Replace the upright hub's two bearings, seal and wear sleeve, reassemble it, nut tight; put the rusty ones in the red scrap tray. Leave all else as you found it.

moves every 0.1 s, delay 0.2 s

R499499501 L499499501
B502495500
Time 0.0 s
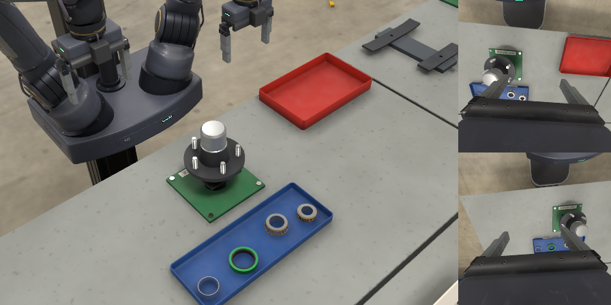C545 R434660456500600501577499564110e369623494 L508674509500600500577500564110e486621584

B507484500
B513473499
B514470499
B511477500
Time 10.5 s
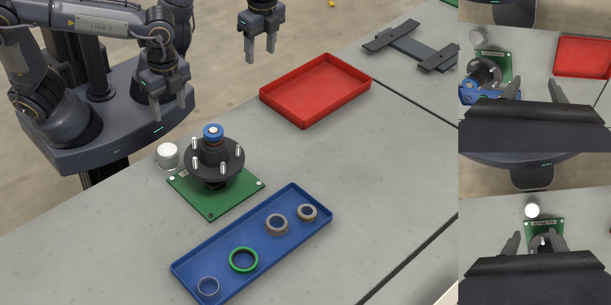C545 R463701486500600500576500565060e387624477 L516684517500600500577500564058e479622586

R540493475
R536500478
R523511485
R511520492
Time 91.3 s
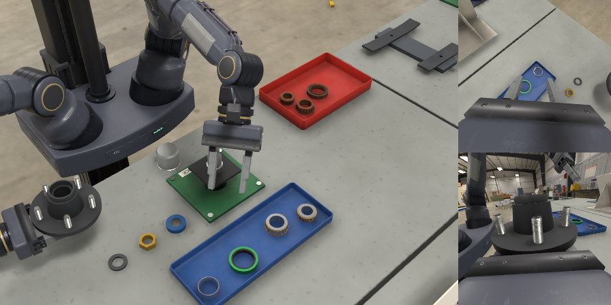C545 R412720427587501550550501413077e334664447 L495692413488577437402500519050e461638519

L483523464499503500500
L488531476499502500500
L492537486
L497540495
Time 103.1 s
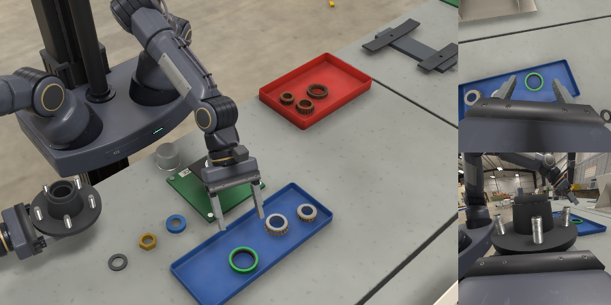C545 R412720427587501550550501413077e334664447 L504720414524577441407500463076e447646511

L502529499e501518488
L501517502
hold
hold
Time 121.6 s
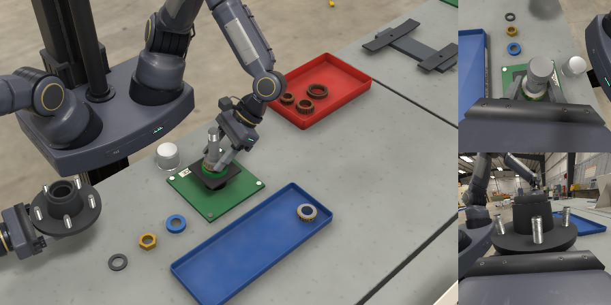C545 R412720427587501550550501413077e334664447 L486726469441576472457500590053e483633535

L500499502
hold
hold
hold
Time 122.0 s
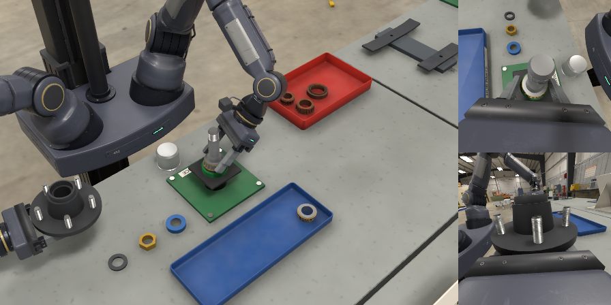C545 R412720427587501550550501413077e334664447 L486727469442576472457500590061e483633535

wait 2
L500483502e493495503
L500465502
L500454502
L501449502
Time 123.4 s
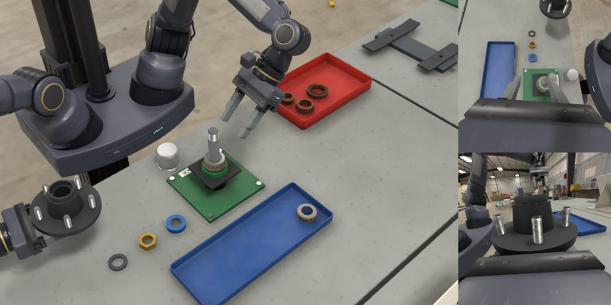C545 R412720427587501550550501413077e334664447 L501695462448577462441500581058e482629541

L546527480500481499500
L545526481499481499500
L544527481499481500500
L543529482499482500500
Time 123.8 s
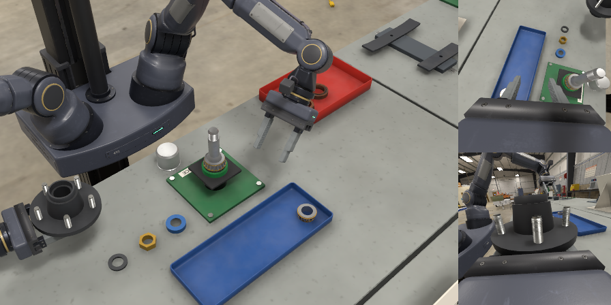C545 R412720427587501550550501413077e334664447 L522706452461577449421500561058e488637531

L534533486499486499500
L524536491500490499500
L514537496500494500500
L505531499
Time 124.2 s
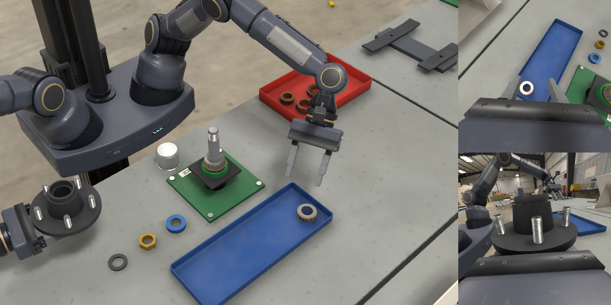C545 R412720427587501550550501413077e334664447 L539719444475577441408500539058e495647524

L501518502499499500500
hold
hold
hold
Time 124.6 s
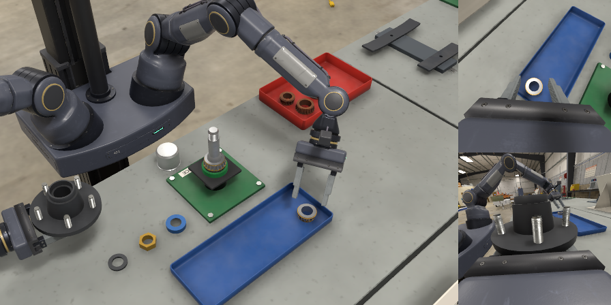C545 R412720427587501550550501413077e334664447 L543732442478577440406500534058e499654521

L500499501
hold
hold
L499509501
L498519500e501511491
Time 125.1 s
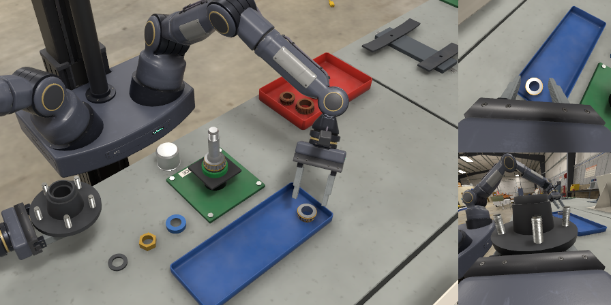C545 R412720427587501550550501413077e334664447 L543732442478577439406500534058e499654521

L499522500
L499520501
L500511502
hold
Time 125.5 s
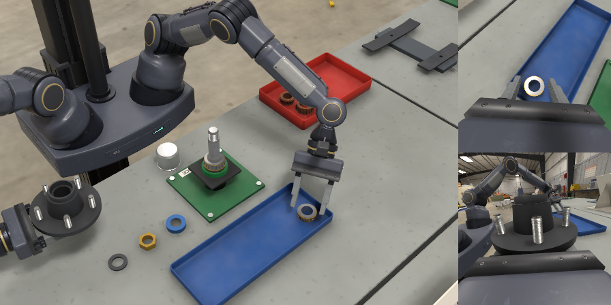C545 R412720427587501550550501413077e334664447 L542740441478577439406500534058e500657518

hold
L500499502500500500460
L500499502500500500460
L500499502500500500460
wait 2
L500499502500500500460
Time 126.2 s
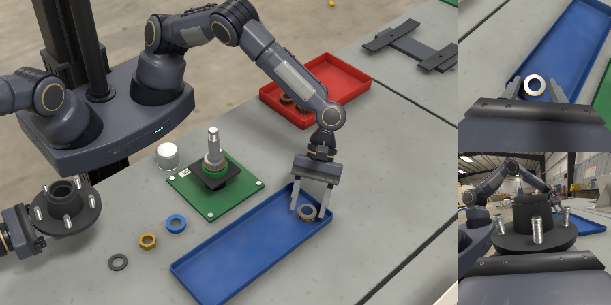C545 R412720427587501550550501413077e334664447 L542742442478577440406500534058e500658518

L500499502500500500490
L500499502500500500490
L500499502499500500490
hold
L500499501500500500500
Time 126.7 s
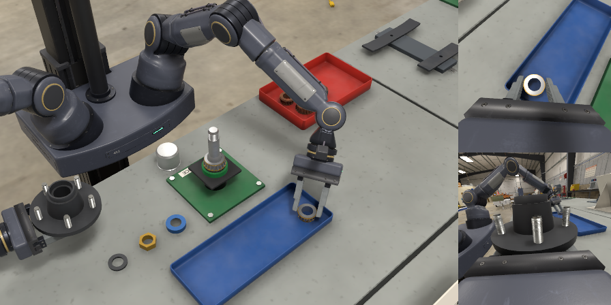C545 R412720427587501550550501413077e334664447 L542742442478577440406500534046e500658518

hold
hold
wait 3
L500484502
L499468503
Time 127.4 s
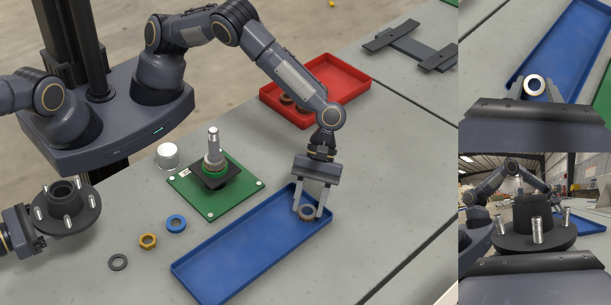C545 R412720427587501550550501413077e334664447 L542742441478577440406500534046e500658518

L495456506
R501493503 L489452510
R510487508 L482453516500499500500
R520480513 L475458522
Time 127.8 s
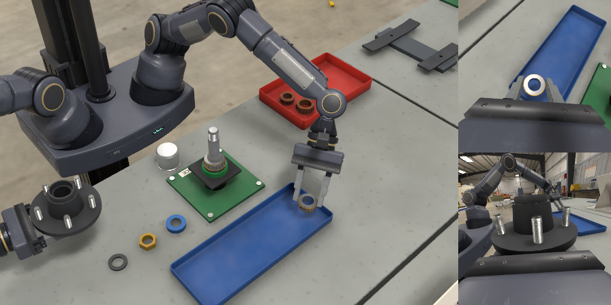C545 R412720427587501550550501413077e334664447 L541731442478577440406500534046e497652521

R530472519 L471460526e472465525
R535468522 L468461527500500500500
R538466524501500497500 L468462527
R538466523 L469463527500500500500
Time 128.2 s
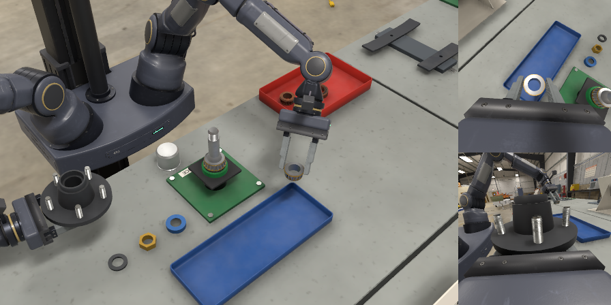C545 R420714431587501550550501413077e336659448 L531712451479577439405500533046e487636532

R539467523501499497500 L469464529
R538469524 L471467532500499500500
R541472525501500497500e512493500 L475471539
R541477526e512498496 L483478546
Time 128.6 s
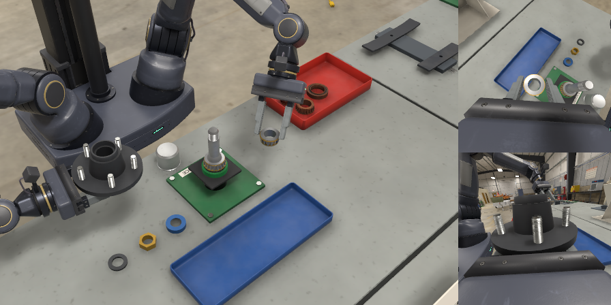C545 R437703441586500550550501414077e342650451 L518696462480576439405501532046e476624549

R543482526501500497500e515501492 L490487552
R544485527e518505487 L496494554501500500500
R543488526501500497500e520509484 L499498547
R544490526e523512482 L500499539500499500500
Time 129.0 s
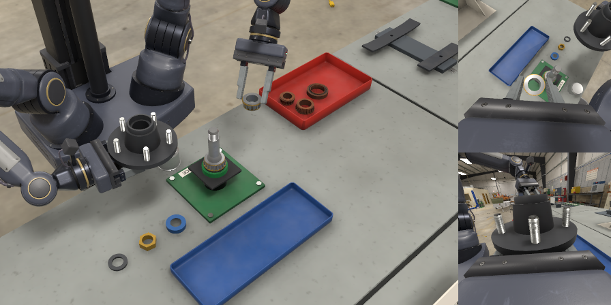C545 R456695452586499550550501414077e349648450 L509687481480576438405501531046e472619575

R543491526e526514481 L500499522
R543491526501500497500e529516480 L500499508
R540495524502500496500e531520479
R535503521e529525479
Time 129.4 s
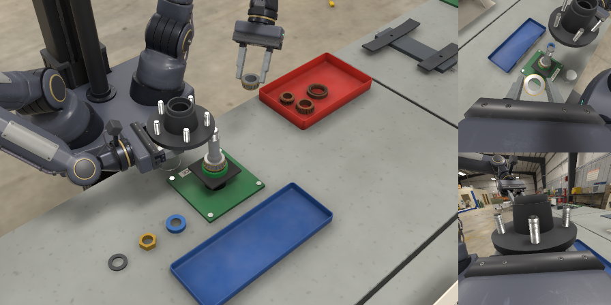C545 R475693463586499550550501414077e359652444 L510686497481576438405500530046e477624597

R521517514e523530480
R507528505e514532482
R499535499e508535483
R498535499e507536485
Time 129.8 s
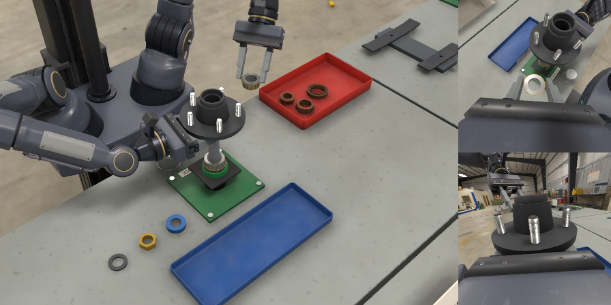C545 R490698473586497551551501414077e371661435 L510687497481576439405500530046e477624596

R499531500e505533487
R499527502e506528490 L498498502
R499519502e504523493
R499513502
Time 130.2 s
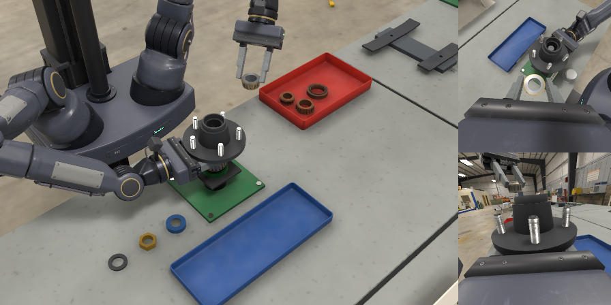C545 R490716472587497550550501413077e374675429 L510687497481576439405500530046e477624597

R499509502
R499507502
R499502502
hold
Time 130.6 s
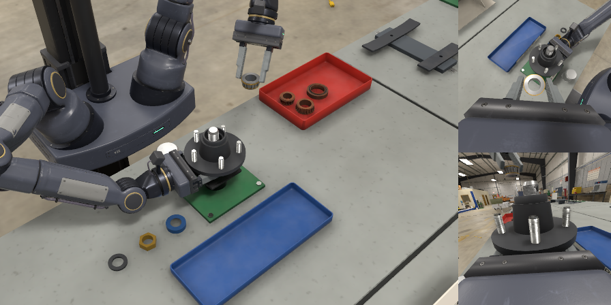C545 R490725472587497550550501413077e376683426 L510686497481576438405500530046e477624597

hold
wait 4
L498498501
hold
L499498501
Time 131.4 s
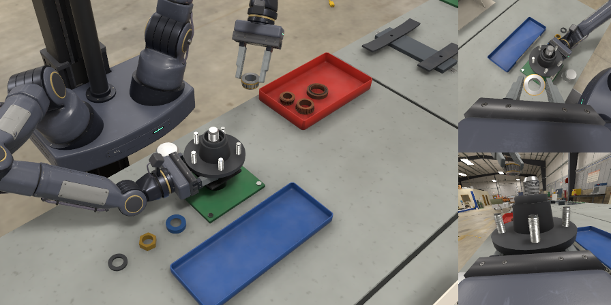C545 R490726472586496550550499413077e376685426 L509686497481576439405500530046e477624597

hold
hold
R499505502
R499509502
R499509502
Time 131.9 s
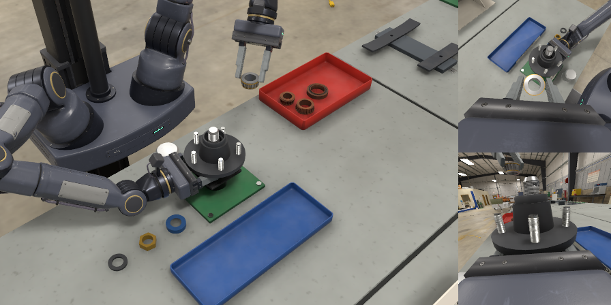C545 R490726472586496550550499413077e376685426 L509686497481576439405500530046e477624597

hold
hold
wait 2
R499505502501500502500
R499502502
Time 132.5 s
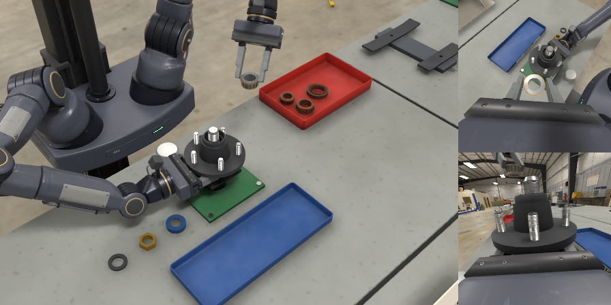C545 R490726472586493550550498414077e376687426 L509686497481576439405500530046e477624596

R499499502502500501500
R499497501
R498496500
hold
R498497500
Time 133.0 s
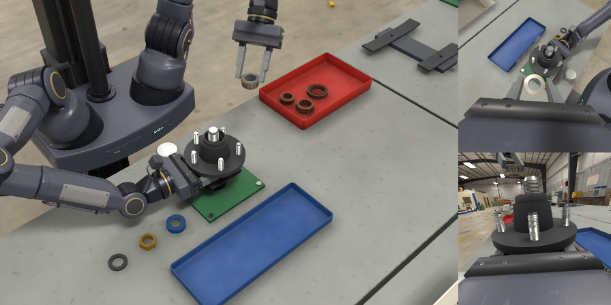C545 R490726472586494550550499414076e376686426 L509686497481576439405500530046e477624597

R498498500
R498499500
R498501500
R498503500
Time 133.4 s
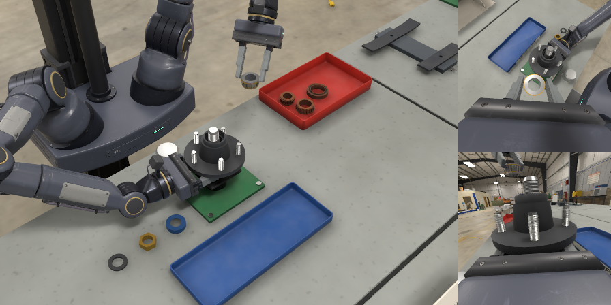C545 R490726472586494551551499414076e376686426 L509686497481576438405500530046e477624597

R499505500501501501500
R499507500501501503500
R499500502
hold
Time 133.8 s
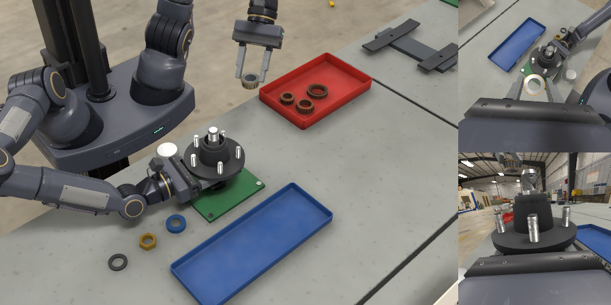C545 R490728471587495550550500413076e376687426 L509686497481576439405500530046e477624597

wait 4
R499495501501500498500
hold
hold
hold
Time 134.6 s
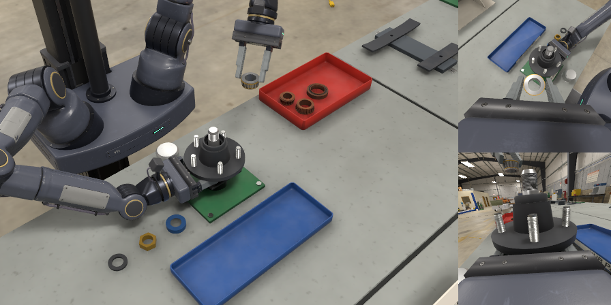C545 R490728471587495550550500413076e376687426 L509686497481576439405500530046e477624597

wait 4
R499502501499500501524
R499504502499500503500
R499505502499500503500
R499505501499500502500
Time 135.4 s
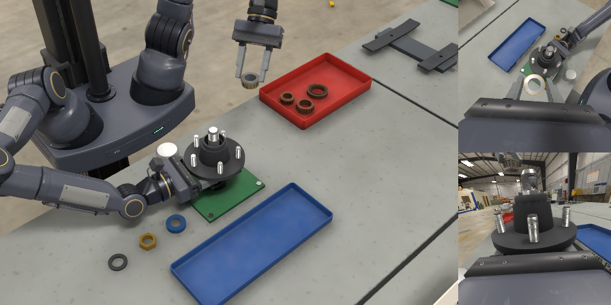C545 R490728471586496550550500413076e376687426 L509686497481576438405500530046e478624597

R499504499499500501500
R497502498499500501500
R486501493
R474500487
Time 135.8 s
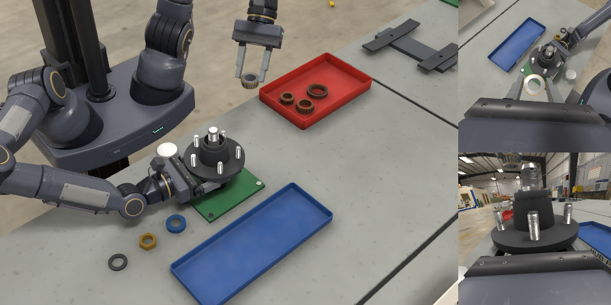C545 R490730472586499550550500414100e377686426 L509686497481576439405500530046e477624597

R463499480
R457497476499499502500
R455494476497494505500
R458491480494488509460
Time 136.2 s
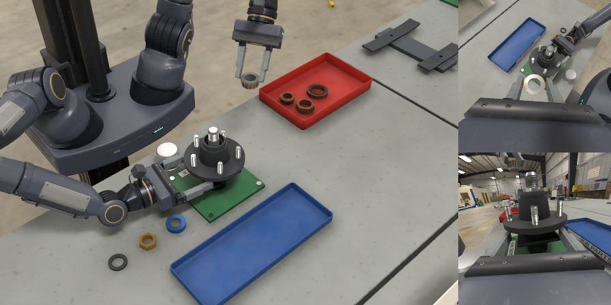C545 R477730464586500550550500414100e369680428 L509686497481576438405500530046e477624597

R464488485490482513460
R471485490486477515460
R475485490483475516500
R477488489483476514467 L498499499
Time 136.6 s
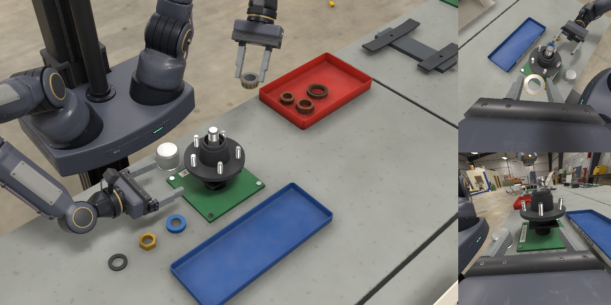C545 R460725456573519566567500426095e364661436 L509686497481576439405500530046e477624596

R478490487482476512500 L491499491
R479492484480474511500 L483499481
R478496478476472509500 L478499472
R477499472472468507500 L474499467
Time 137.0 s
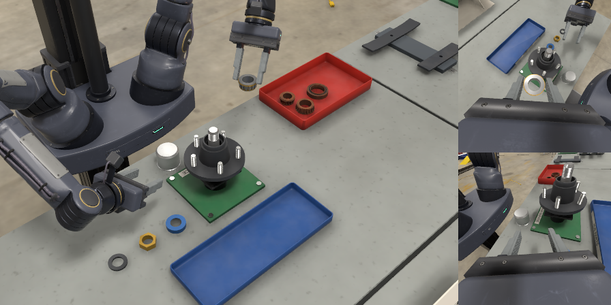C545 R450720451539550577589500455055e372649443 L507686494481576439405500530046e477623595

R478504465469465504500 L472499465
R482508459467464500500 L473499466
R485512454466462496500e504492508 L474502468
R489515453467462492500e494492508 L478505473
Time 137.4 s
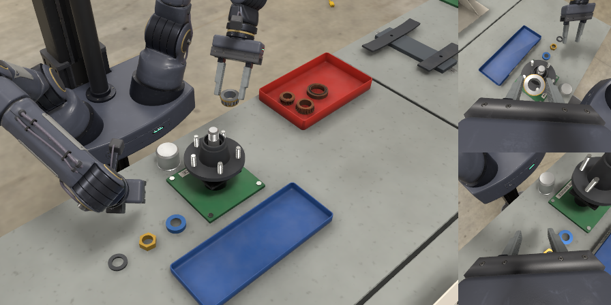C545 R440721437499582557600499503055e380645447 L496686479481577439405500530046e473620584

R493519455470464487500 L486511483
R496523461475468486500 L494515494
R498527476484480490500 L498510500
R501527491493491495500
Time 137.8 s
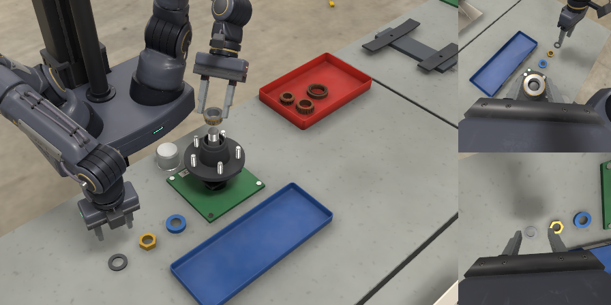C545 R434729417494599511584499554055e378641450 L488690469481577439405500530045e469619573

R501518499
hold
R500499501
hold
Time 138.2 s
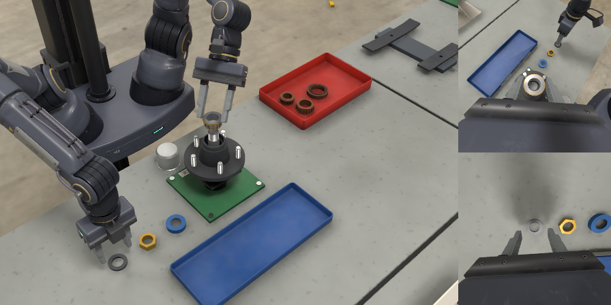C545 R434739413499600500576500565055e376642449 L487692469481576438405500530045e469619571

hold
L500499501
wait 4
R500500500
L500500501
hold
R499500501
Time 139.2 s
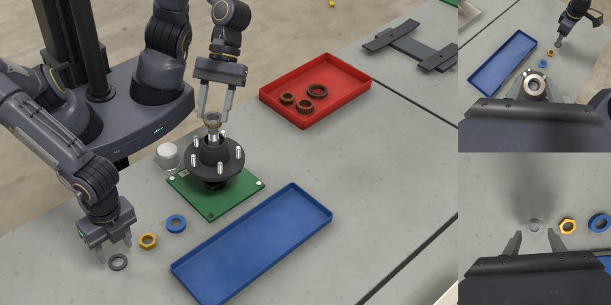C545 R434739413500600500576500565055e376642449 L487692469481576438405500530045e469619571

hold
hold
L500507501
L500515501
L499519500
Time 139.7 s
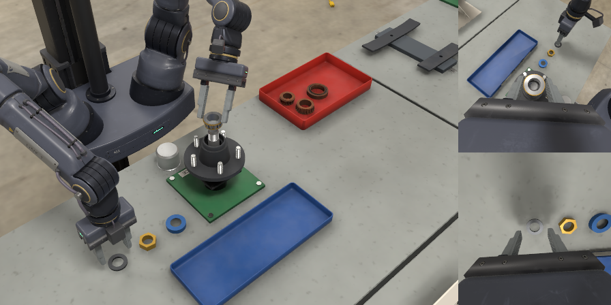C545 R434739412500600500576500565055e376642449 L488692469481576438405500530045e469619571

L499519501
L499518501
L499515501500500500510
L500508501500500500508
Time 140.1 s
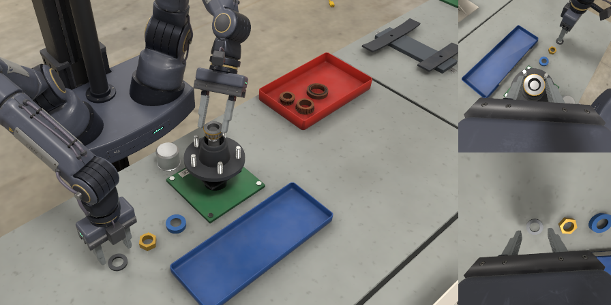C545 R434739412500600500576500565055e376642449 L488700468481576438405500530045e469619567

L500503502
hold
hold
hold
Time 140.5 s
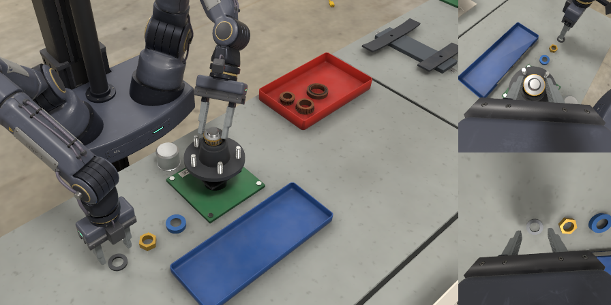C545 R434739412500600500576500565055e376642449 L487705468481576438405500530052e470619565

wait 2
R500508501 L500494501506500498500e489499493
R500517501 L500490502512500496500e481498486
R499520501 L499492502519500494500
R499516501 L500498503525500493500
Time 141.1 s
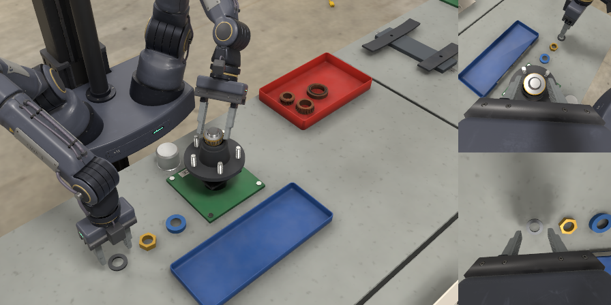C545 R434740413500600500576500565055e376643449 L488704469481579441405500530053e468619564

R500509501 L500499504527500492500
L501499504526500491500
L501498504524500492500
R500499501500500500460 L500498504520500494477
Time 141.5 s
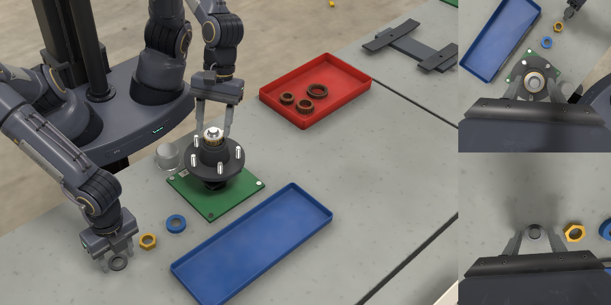C545 R434748412499600500576500565055e378645446 L488702469491595472405500531053e457620551

R500499501500500500460 L500499503511500497500
R500499501500500500460
R500498502500500500460
R500499502500500500490
